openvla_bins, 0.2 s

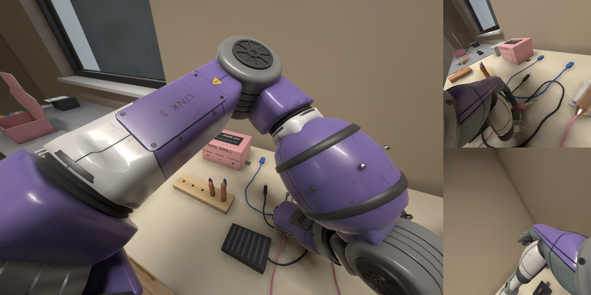R 334 -24 24, -17 -17 97, 98 -11 15, 96, tips 15 -12 123, 21 106 124, 4 106 125, -13 107 122. L 174 202 372, 20 68 71, 67 43 -60, 1, tips 18 -35 105, 18 -58 108, 6 -45 62, -10 -43 55. Base. Head 43 36. Camera 405, 0 -81 -58

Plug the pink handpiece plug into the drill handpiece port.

128 128 128 128 128 128 255 128 128 128 128 128 128 128 128 128 128 128 128 124 103 136 136 122 115 0 127 133 131 126 124 131 128 127 126 128 127 127 128 128 128 128 128
